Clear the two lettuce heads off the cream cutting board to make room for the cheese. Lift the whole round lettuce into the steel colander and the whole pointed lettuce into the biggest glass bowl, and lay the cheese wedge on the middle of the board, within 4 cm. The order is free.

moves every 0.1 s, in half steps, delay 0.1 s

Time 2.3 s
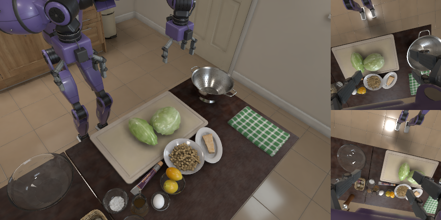C548 R435632399500600500574500567128e354585415 L521649466500600500574500567128e512603549

hold
L498504497500504497500
L493512493501512494500
L487522489501520492500
L484530484501528487500
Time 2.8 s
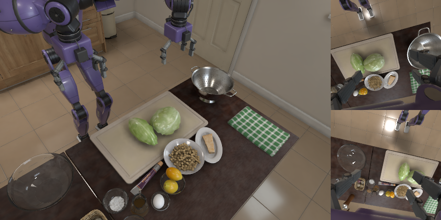C548 R435632399500600500574500567128e354585415 L519651465504600500580497560128e512603548

L483534480499532486500
L480536480501534484500
L480536480501534484500
L480536480501534484500
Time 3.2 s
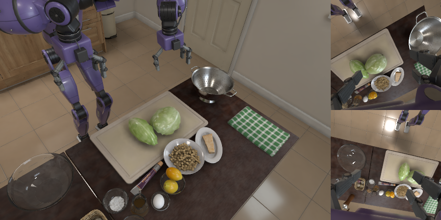C548 R435632399500600500574500567128e354585415 L515659460516599498592486538128e512606545

L480536480501534484500
L480536480501534484500
L480536480499534486500e499508491
L479536481499534486500
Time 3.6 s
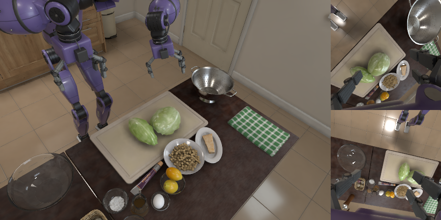C548 R435632399500600500574500567128e354585415 L511668456526596493596475512128e512609543

L480534480501534484500
L480536480502534486500
L479534478499534486500
L479536478499534486500
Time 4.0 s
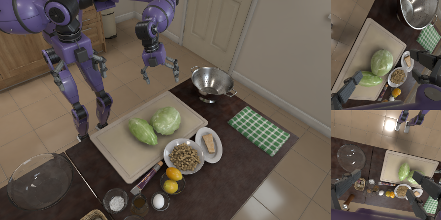C548 R435632399500600500574500567128e354585415 L506675451535593485592463487128e511612540

L480536480501534484500
L482536481501534484500
L479538478499534486500
L482540478499534486500e497514490
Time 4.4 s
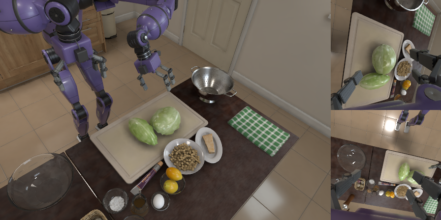C548 R435632399500600500574500567128e354585415 L502682447540589477582454466128e511615538

L492556476501530487500e496520484
L506574471500524490500
L516574474500514493500
L519556482
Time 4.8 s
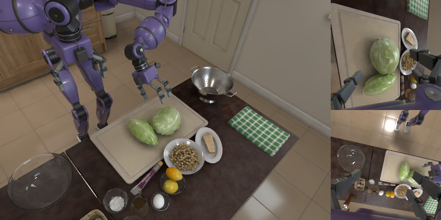C548 R435632399500600500574500567128e354585415 L501696441542585469569448450128e510621535

L513532491
hold
hold
L500500500500502500500
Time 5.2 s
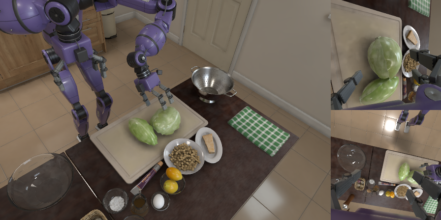C548 R435632399500600500574500567128e354585415 L503702439543585468568447449128e509626533

hold
hold
L506510495500498500500
L516528488500496500500
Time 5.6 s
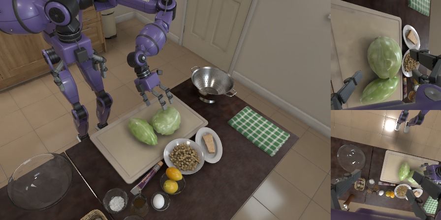C548 R435632399500600500574500567128e354585415 L504703439543585468568447449128e509626533

L523542484500494500500
L526544481
L523540484498498501500
L521534488
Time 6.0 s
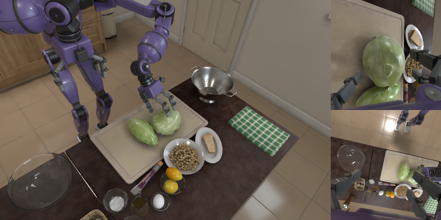C548 R435632399500600500574500567128e354585415 L509713435543585470570447451128e507632530

L518532487
L516534488e491514484
L516528488502500503500
L521520488506500508500
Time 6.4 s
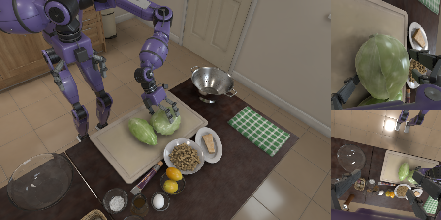C548 R435632399500600500574500567128e354585415 L512719433543585470570448451128e505635528

L520516490508500511500
L519512492508500514500
L521510492509498516500
L523512494512500516500
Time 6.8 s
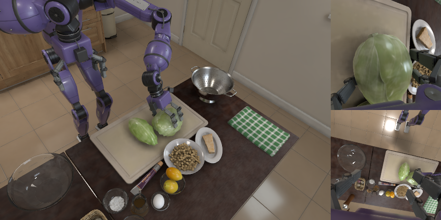C548 R435632399500600500574500567128e354585415 L517721430533591476575459448128e503636523

L521514495513500518500
L522516496513500518500
L522520499513500518500
L523522501514500519500
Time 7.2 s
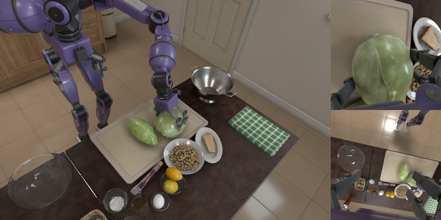C548 R435632399500600500574500567128e354585415 L521721428523596484579472445128e499637518

L521526502514498519500
L518528502512498516490
L516528506507500513500
L507524507
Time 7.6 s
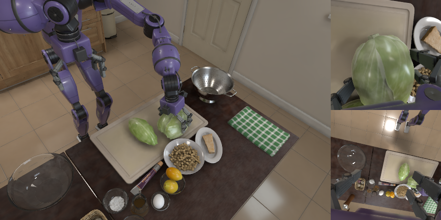C548 R434632400500600500574500567128e354585415 L524721427514598490581483444128e495638511

hold
L506522508
L506514508
L506502508
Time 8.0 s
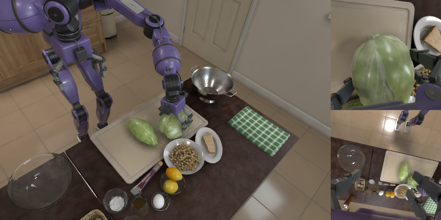C548 R435632399500600500574500567128e354585415 L524721427514599490581483443128e494638511

L505484506
L501466504502498503500
L498456501
L497462500
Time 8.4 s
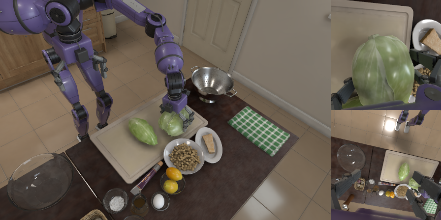C548 R435632399500600500574500567128e354585415 L525716428511599492581486444128e496635512

L500478500
L502490499
hold
hold
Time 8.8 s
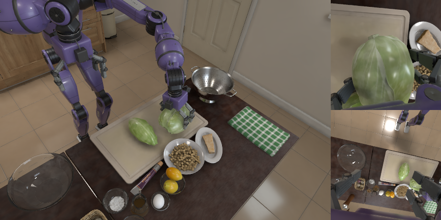C548 R435632399500600500574500567128e354585415 L525713428511599492581486444128e497634513

hold
L498498501
hold
hold
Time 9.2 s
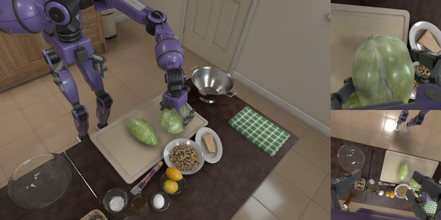C548 R435632399500600500574500567128e354585415 L525713428511599492581486444128e497634513

hold
hold
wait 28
L509480513e512482513
L520462528e524470530
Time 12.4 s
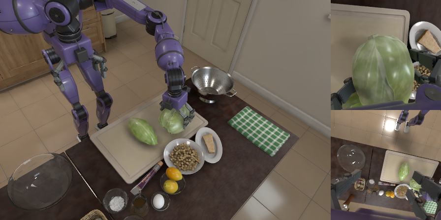C548 R435632399500600500574500567128e354585415 L526712429512599492581486443128e498633514

L534440544e534462547
L540430555
L548420559
L548422564
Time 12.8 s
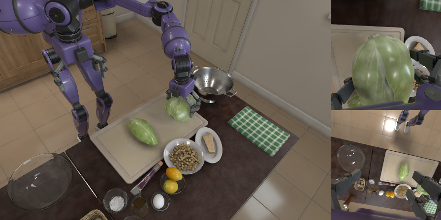C548 R435632399500600500574500567128e353585415 L535697440512599491581485443128e506624526

L552432569501496502500
R501502502 L555442573501492502500
R514514505 L559454578500488500500e520468559
R527530510 L562466583500484500500
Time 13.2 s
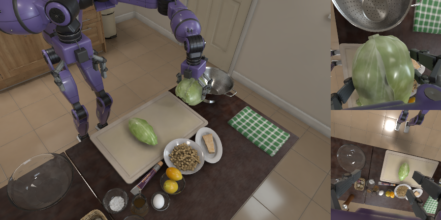C548 R436633399500600500574500567128e354585415 L546686453512599492584486447128e510619536

R543548516 L565480584500482500500
R556562519500498500500 L566490585500480500500
R562570522 L566496585502478499500
R565572522499498498500 L568498587502478499500
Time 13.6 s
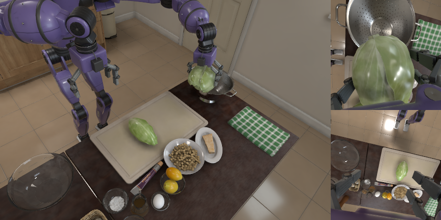C548 R448647403499600500574500568128e365591414 L563682474513599494591486462128e514616552

R565572522499498498500 L565502586500478500500e504494539
R565572522 L560512583500480500500e503498532
R565572525499498498500 L548536564500484500500e501514519
R565572522 L532564541502488499500e501528504
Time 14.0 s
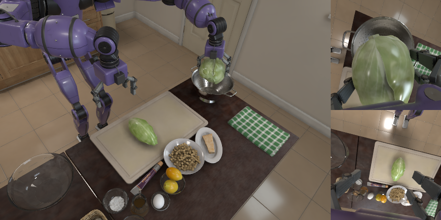C548 R463663408499600500573501569128e379598415 L576687491513599496596487476128e515617558

R564572520502498499500 L517578520
R564572520e565538522 L504582505
R564572520499498498500e564536528 L500582500
R560574521 L500576500
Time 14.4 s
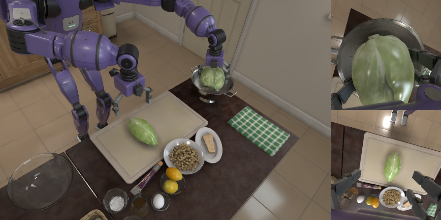C548 R476677412499600501572500569128e391605419 L578703494513599497597486478128e514623557

R544580517499498498500 L498560501
R530580511 L497544500
R514562502 L499530498
R503542500 L499524498
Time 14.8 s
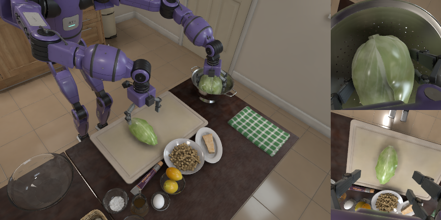C548 R485696415499600500571500570128e403617425 L578717494514599497596486478127e513632553

R500520500 L498514501
R500506500
hold
hold
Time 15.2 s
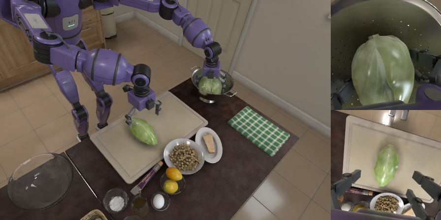C548 R485698415500600500571500570128e403619425 L579718494516599497596484478128e513633554

hold
hold
hold
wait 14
R500522500500500500484 L497508502501500504510
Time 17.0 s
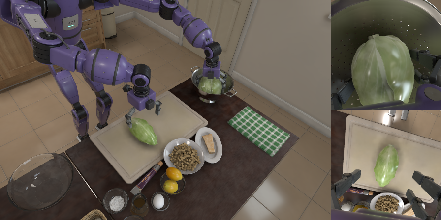C548 R485698415500600500571500570128e403619425 L579718494515599497596484478128e513633554

R501544502 L497506502
R501560502 L497498502
R503560500 L495488504
R498560501 L494476502
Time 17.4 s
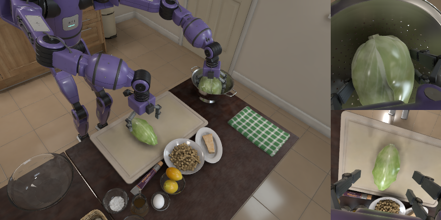C548 R485709415499600500571500570128e405626426 L578718494514599497596485478128e513632554

R498554501 L494466502
R498548501 L493464500
R500540500499500498469 L491468501
R500524500 L490472503
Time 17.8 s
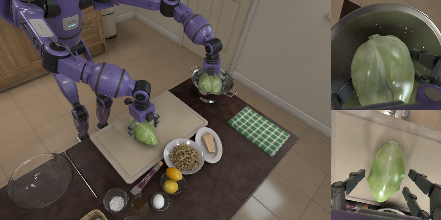C548 R485720415500600500571500570110e406632428 L577711494514599497596486478128e514628557

R500512500 L486478505
L490486503
hold
hold
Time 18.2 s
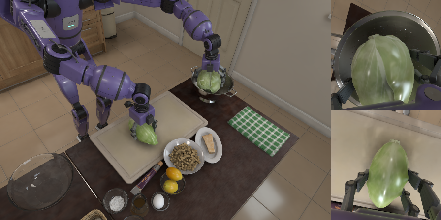C548 R485722415500600500571500570087e406633429 L575708495514599497596486478128e514626560

hold
R498504501500500500504
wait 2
R498502501
R498490501
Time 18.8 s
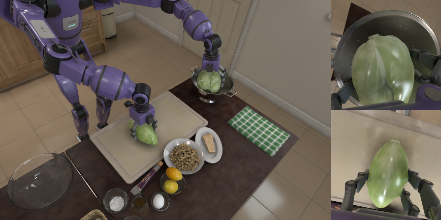C548 R485722415500600500571500570087e406633429 L575708495514599497596486478128e514627560

R497474500
R499454498
R500446500
R500454500
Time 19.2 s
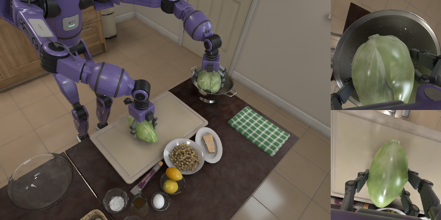C548 R485716415500600500571500570087e405630427 L575708495514599497596486478128e514627560

R501470502
R501484502
hold
hold
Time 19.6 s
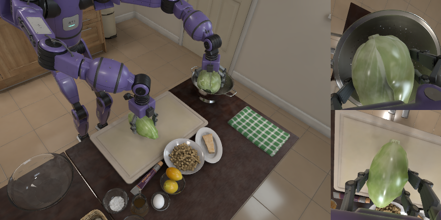C548 R485710415500600500571500570087e404626426 L575708495513599497596486478128e514627560

R485488489
R470476475
R452462461e455466468
R438454451 L497496500
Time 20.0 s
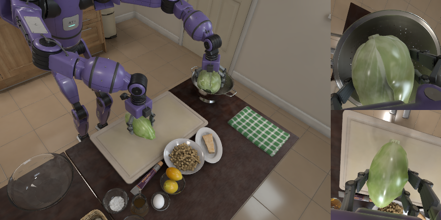C548 R479706410500600500571500570087e398621422 L575708495513599497597486478128e514627560

R433448445
R432450443
R431454441501502502500
R427460439501504502500
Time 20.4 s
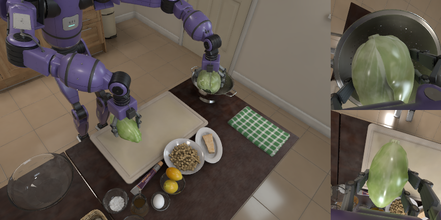C548 R466696399501600500571500570087e386616416 L575708495513599497596486478128e514627560

R423468437500504500500
R422478436500506500500
R422486436501508502500
R422490436500508503500
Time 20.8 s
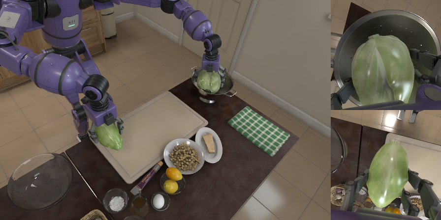C548 R446690384500600500575499567087e368611411 L575708495513599497596486478128e514627560

R422494436498510501500e445488493
R420498434500510500500e449490495 Le500492503
R420498434500510500500
R420498434500510500500
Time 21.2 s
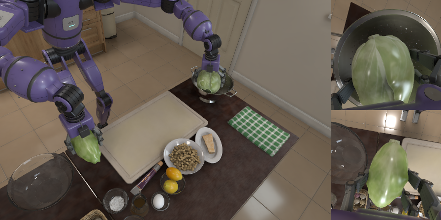C548 R428690370500600500579500561087e356610410 L575708495514599497596486478128e514626560

R422498436498510501500
R422498436498510501500
R420498434500510500500
R422500436500510500500 L501498502
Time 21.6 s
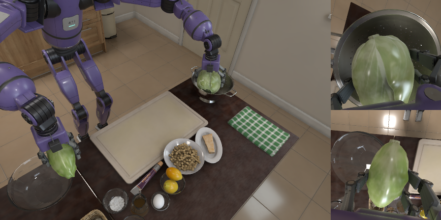C548 R410690355500600500584499555087e348611410 L575708495514599497596486478128e514626559

R427514439498510501500 L504512499
R437532447498508501500 L506528498
R458554466 L508538497
R481570484498502501500e513530498 L512534499499500498500
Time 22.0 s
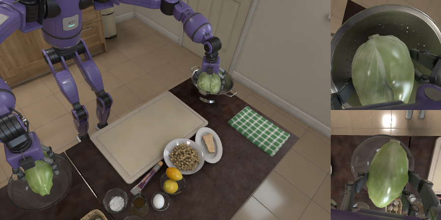C548 R396697344500600501587499550087e346616410 L576714494513599497597486478128e514630557

R494574495 L509524499
R499568498 L507514500499500496500
R500554500 L506510498
R498540501 L507512500499500496500
